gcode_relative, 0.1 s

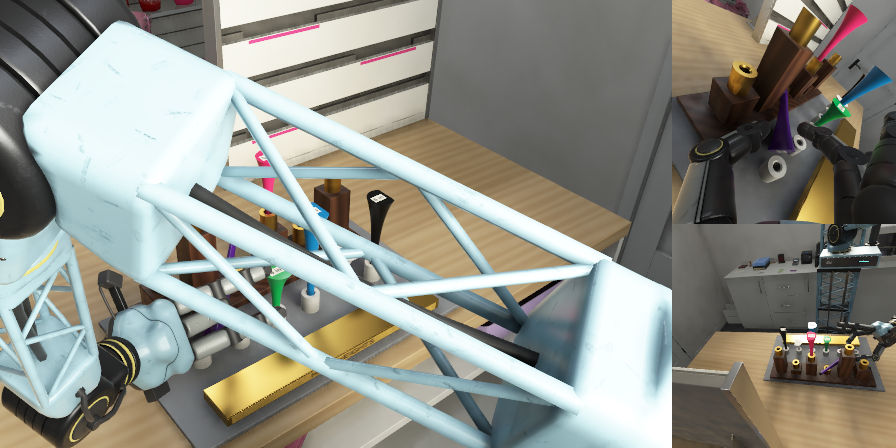R 758 120 70, 57 -74 -35, -56 -67 49, 36, tips 0 -31 176, 30 125 157, 0 28 178, -30 122 160. Camera 34 353 736, 70 -44 -57, -51 -86 3

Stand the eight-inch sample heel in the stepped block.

G91 G1 X-0.3 Y-1.3 Z-2.1 A0.0 B0.0 C0.0 S36.9
